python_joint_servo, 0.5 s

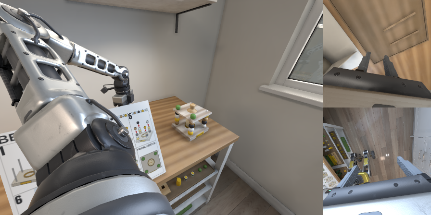R joints 6 138 20 91 -38 109 -163, 305 -352 446, 0 0 -100, 0 -100 0, 110. L joints 34 131 -69 100 -58 61 107, 163 611 139, 0 0 -100, 66 75 0, 38. Torso joints 369. Base. Head 62 30. Camera 83 80 467, 41 77 -50, 88 -47 0
right.servo_j([0.107, 2.406, 0.357, 1.592, -0.669, 1.895, -2.849])
right.gripper.move(0.110)
left.servo_j([0.590, 2.288, -1.211, 1.753, -1.010, 1.068, 1.860])
left.gripper.move(0.038)
torso.move(0.369)
base.move(0.000, 0.000, 0.000)
head.move(1.080, 0.518)

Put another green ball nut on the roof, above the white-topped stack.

right.servo_j([0.106, 2.408, 0.358, 1.588, -0.669, 1.897, -2.851])
left.servo_j([0.745, 2.490, -1.567, 1.820, -0.985, 0.957, 1.835])
torso.move(0.368)
head.move(1.078, 0.519)
